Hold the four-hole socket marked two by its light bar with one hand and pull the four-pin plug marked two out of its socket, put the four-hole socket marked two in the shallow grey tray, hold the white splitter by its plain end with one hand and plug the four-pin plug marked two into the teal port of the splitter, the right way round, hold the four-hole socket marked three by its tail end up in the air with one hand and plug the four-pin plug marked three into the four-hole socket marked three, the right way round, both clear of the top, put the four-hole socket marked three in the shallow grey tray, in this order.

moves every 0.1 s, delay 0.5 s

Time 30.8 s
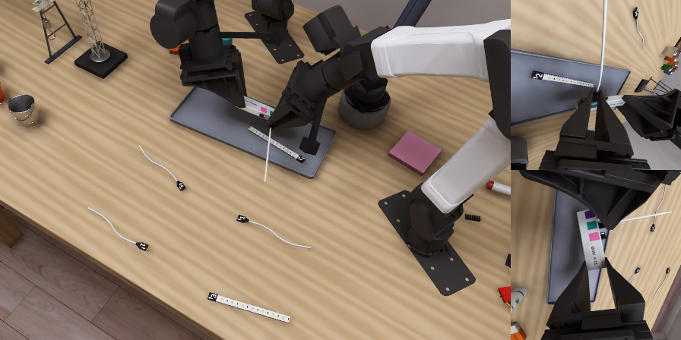C554 R495665408522594475490476403031 L509668396444579524423439521011

L500499499500500500512
hold
hold
hold
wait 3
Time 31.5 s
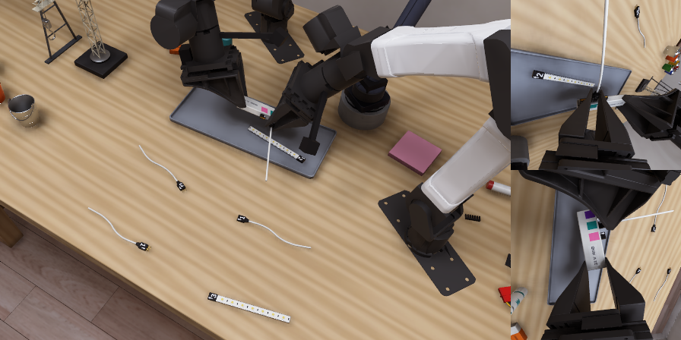C554 R495665408522594475490476403031 L509668396444579525423439521022

hold
L506486500501499500500
R499502504502500499500 L510475496502497499500
R492502498503504496500 L510474476505490496500
R483502489504509491500 L507483454507484492500
R474502479504514487500 L505493439509479490500
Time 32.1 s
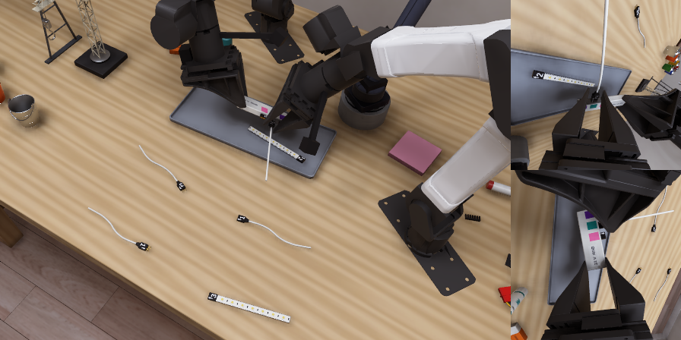C554 R495665408522594475490477403031 L509668396444579525423439521023

R468503473505517484500 L502499434510476491500
R463504469505518482500 L501505433509474491500
R461506468505518481500 L500507436509473491500
R461511468504518481500 L499508440509471490500
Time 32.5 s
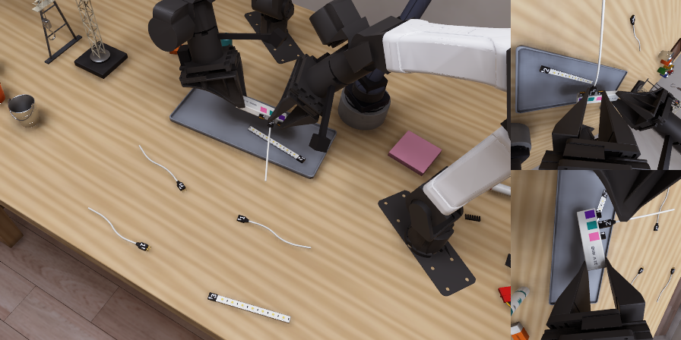C554 R494665408524594477487479403031 L511662392445580523420441514023

R462517469503518483500 L500507443509471490500
R468525474502515486500 L501506445509471490500
R475531480501511490500 L500505445509470491500
R487532489 L499505445510470491500
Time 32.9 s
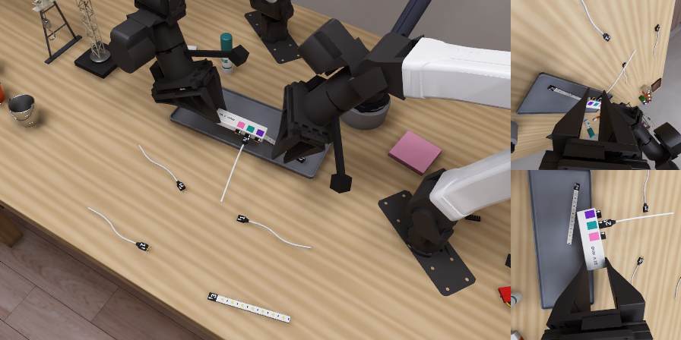C554 R483666398536590477465490407031 L512661369447583517415450483023

R495528496500503497500 L500506445511470491500
R499517499 L501507444512470490500
L501508444513469491500
L500508446514471492500
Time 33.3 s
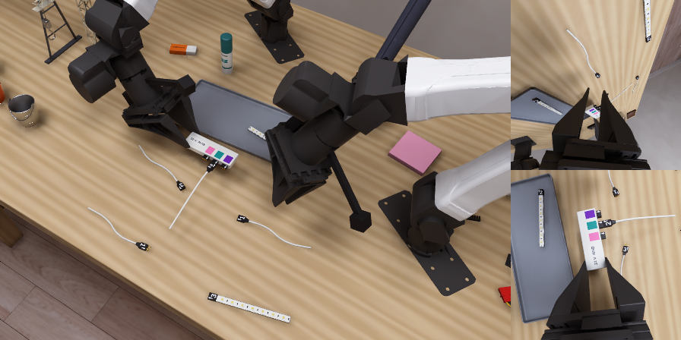C554 R471673388548584473448503415031 L512664350453588509422463450023

L499507450513473493500
L498506459512478495500
L499504469509483497500
L500502481506490498500
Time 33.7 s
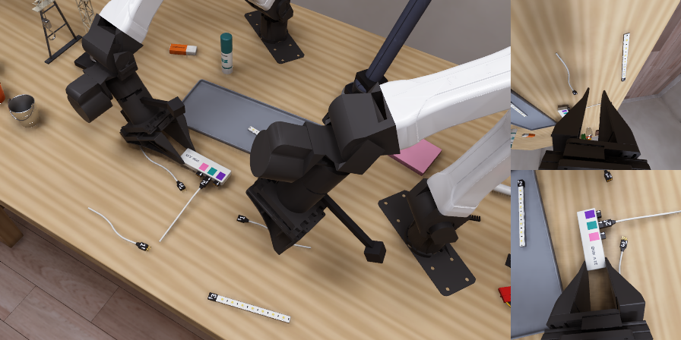C554 R469681387549583472445505417031 L512666330460591505442478422023

hold
hold
L500500500501499500500
hold
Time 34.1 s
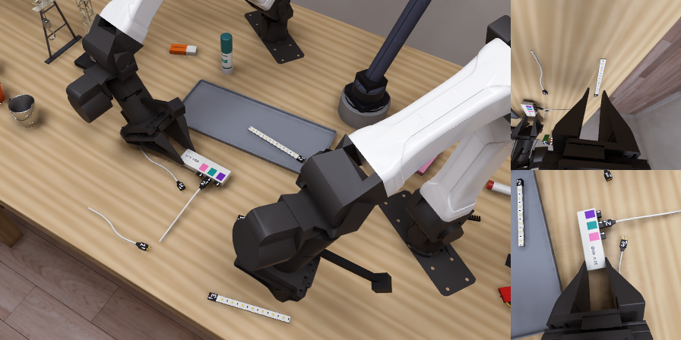C554 R469681387549583472445504417031 L512668314464593507467494406023

hold
R501503500
R502506500500500498500
R501507500
R500508499
R501506497
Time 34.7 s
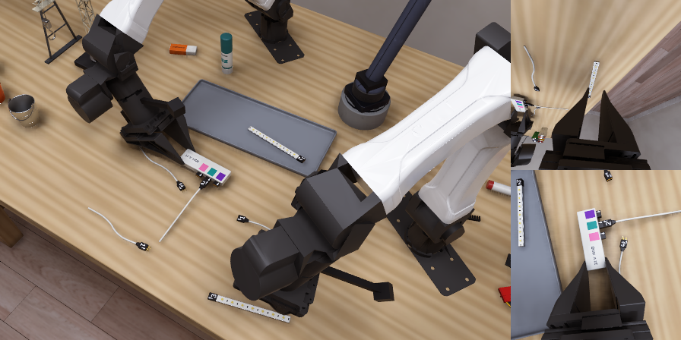C554 R469681387549583472445504417031 L512669311465593508473498404023

R500505498
hold
R500505499
hold
